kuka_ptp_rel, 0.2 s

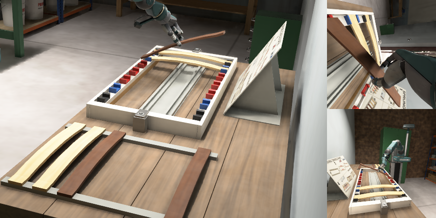R joints 41 63 55 10 -54, 665 -544 164, 0 -64 -77, 100 -1 0, 20, tips 16 22 124, 16 69 125, 6 45 63. Torso joints 661. Base. Camera -1072 -935 649, 89 22 -40, 27 -96 7

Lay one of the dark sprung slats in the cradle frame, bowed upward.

PTP_REL {A1 -0.05, A2 0.70, A3 -0.84, A4 0.66, A5 0.10}
GRIP(4.9)
